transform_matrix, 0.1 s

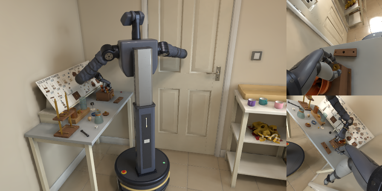R 359 -111 1048, 0 0 -100, 18 98 0, 96, tips 15 -12 123, 21 106 124, 4 106 125, -13 107 122, -28 104 102. L 442 220 866, -3 1 -100, -4 100 1, 20, tips 22 -26 125, 21 -64 126, -1 -59 125, -10 -42 62, -21 -41 56. Base. Camera -1477 403 1541, 89 -26 -36, -29 -96 -3
right matrix: -0.984 0.177 0.001 0.359 0.177 0.984 0.000 -0.111 -0.001 0.000 -1.000 1.048; gripper: 0.096; thumb: 0.015 -0.012 0.123; index: 0.021 0.106 0.124; middle: 0.004 0.106 0.125; ring: -0.013 0.107 0.122; little: -0.028 0.104 0.102
left matrix: -0.999 -0.044 -0.031 0.442 -0.045 0.999 0.009 0.220 0.031 0.010 -0.999 0.866; gripper: 0.020; thumb: 0.022 -0.026 0.125; index: 0.021 -0.064 0.126; middle: -0.001 -0.059 0.125; ring: -0.010 -0.042 0.062; little: -0.021 -0.041 0.056
base: 0.000 0.000 0.000

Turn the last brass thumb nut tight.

right matrix: -0.984 0.177 0.000 0.360 0.177 0.984 0.000 -0.110 0.000 0.000 -1.000 1.047
left matrix: -0.998 -0.047 -0.040 0.443 -0.047 0.999 0.009 0.221 0.039 0.011 -0.999 0.865; gripper: 0.000; thumb: 0.019 -0.040 0.122; index: 0.019 -0.053 0.124; middle: 0.003 -0.051 0.122
